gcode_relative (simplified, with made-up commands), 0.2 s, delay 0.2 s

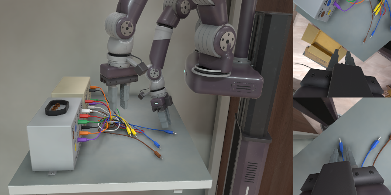R 208 79 45, -30 6 -95, 20 98 -1, 25. L 326 394 237, 3 -4 -100, -72 -69 1, 25. Base. Camera 131 1083 524, 15 -93 -34, -98 -17 4

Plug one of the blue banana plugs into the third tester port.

T1 G91 G1 X-1.6 Y-0.2 Z-10.5
